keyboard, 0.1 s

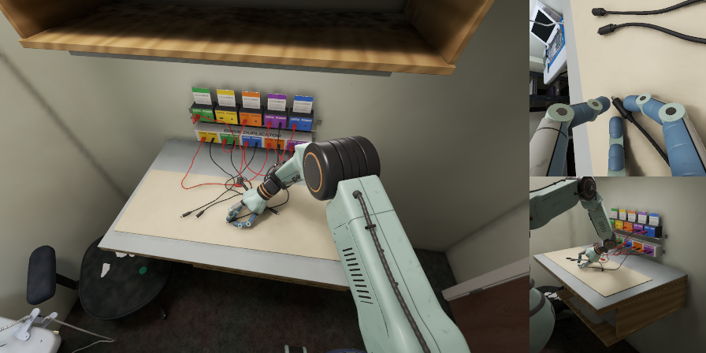R -114 712 396, -71 64 -29, 59 77 25, 20, tips 0 -19 147, 17 7 146, -16 7 146. Base. Head 8 50. Camera 1555, 0 76 64, 100 0 0

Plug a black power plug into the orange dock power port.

> x19 index -10 -8 -5 middle 10 -8 -6
